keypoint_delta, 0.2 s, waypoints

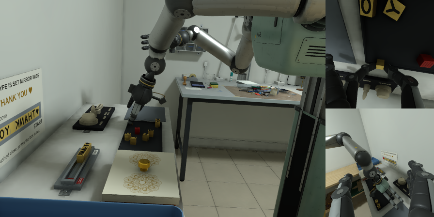R -11 28 1111, -44 7 -89, -88 12 45, 126, tips 0 -75 145, 23 74 147, 0 74 147, -23 74 147. L -100 323 963, -34 94 8, 3 10 -99, 14, tips 0 17 145, 23 -102 130, 0 -15 147, -23 -99 132. Base. Camera 1152, 2 27 96, 100 -7 0

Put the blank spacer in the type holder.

R500500500500500500500500500 L500492500499499514500502485t500492497i500506505m500512495r500506505 B500500500
